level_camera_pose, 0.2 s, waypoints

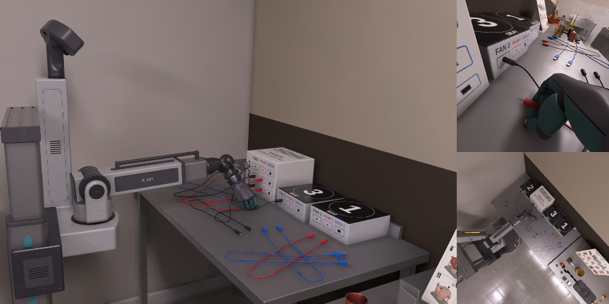R 131 687 1789, 34 91 22, 44 6 -89, 0, tips 18 33 104, 19 59 104, 6 36 87, -9 32 78, -18 32 70. Base. Camera 683, 1 24 97, 100 -3 0
R533672697534591522544506411000t500500500i500500500m500500500r500500500l500500500 B500500500

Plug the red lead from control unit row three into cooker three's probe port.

Rt502515491i503486491m500499497r500499496l502499496
